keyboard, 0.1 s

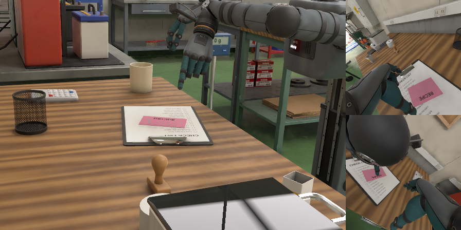R 64 234 1383, 0 100 0, -92 0 -38, 96, tips 15 -12 123, 21 106 124, 4 106 125, -13 107 122, -28 104 102. L 38 295 1185, -26 97 1, 11 2 99, 72, tips 15 12 123, 15 -106 123, 6 -44 74, -10 -40 66, -21 -39 60. Camera 423, 1 32 95, 100 -4 0

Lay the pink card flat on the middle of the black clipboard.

esc
